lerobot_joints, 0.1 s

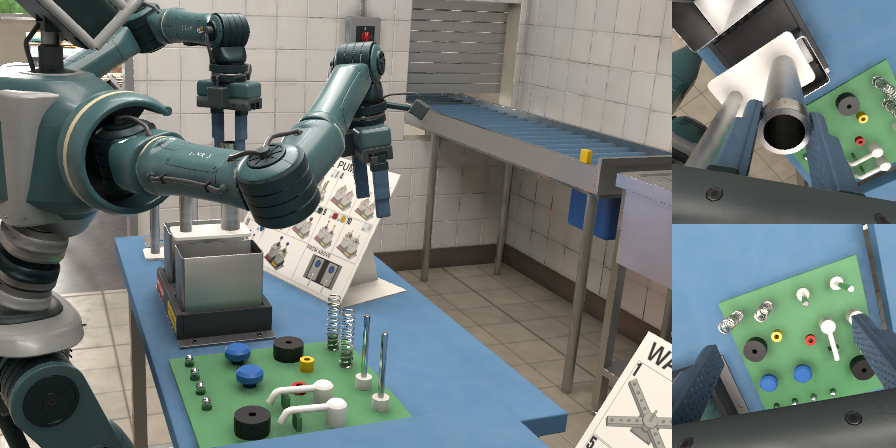R joints 104 85 -77 116 -84 109 -123, 361 -415 316, 14 -6 -99, -44 -90 -1, 101. L joints 119 6 -88 98 -61 89 -64, 327 -63 339, 1 -2 -100, 40 -92 2, 35. Torso joints 426. Base. Camera -458 -1290 623, 62 73 -28, 77 -64 4
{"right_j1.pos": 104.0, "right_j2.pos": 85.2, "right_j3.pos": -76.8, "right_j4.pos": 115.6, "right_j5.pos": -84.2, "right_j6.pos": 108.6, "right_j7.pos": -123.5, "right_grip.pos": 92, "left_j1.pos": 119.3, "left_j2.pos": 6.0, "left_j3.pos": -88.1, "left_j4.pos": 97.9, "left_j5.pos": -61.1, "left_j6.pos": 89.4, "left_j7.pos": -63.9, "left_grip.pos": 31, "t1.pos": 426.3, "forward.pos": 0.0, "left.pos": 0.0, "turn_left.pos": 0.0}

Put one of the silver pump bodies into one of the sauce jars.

{"right_j1.pos": 104.0, "right_j2.pos": 85.1, "right_j3.pos": -76.7, "right_j4.pos": 115.6, "right_j5.pos": -84.1, "right_j6.pos": 108.7, "right_j7.pos": -123.3, "right_grip.pos": 92, "left_j1.pos": 119.6, "left_j2.pos": 0.2, "left_j3.pos": -88.5, "left_j4.pos": 93.9, "left_j5.pos": -61.0, "left_j6.pos": 88.3, "left_j7.pos": -60.5, "left_grip.pos": 22, "t1.pos": 426.2, "forward.pos": 0.0, "left.pos": 0.0, "turn_left.pos": 0.0}
